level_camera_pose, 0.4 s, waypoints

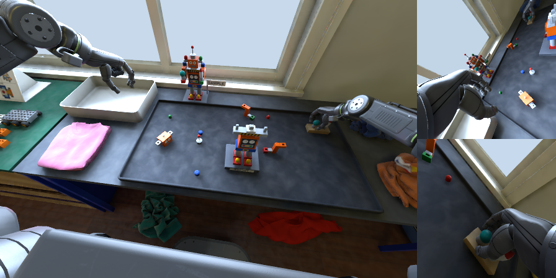R 478 508 479, 0 100 0, -13 0 99, 35, tips 12 16 104, 20 64 105, 5 63 105, -8 33 55, -18 33 50. L -254 272 411, 0 100 0, -62 0 -79, 30, tips 13 -18 104, 20 -60 105, 5 -61 105, -9 -34 55, -18 -33 49. Base. Camera 553, 0 79 61, 100 0 0
R620627370500600500487500599035t500500500i500500500m500500500r500500500l500500500 L436568353500600500438500421030t500500500i500500500m500500500r500500500l500500500 B500500500

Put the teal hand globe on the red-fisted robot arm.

R619629370500600500487500599021t500507500i500491500m500493500 Lm500500501l499500500
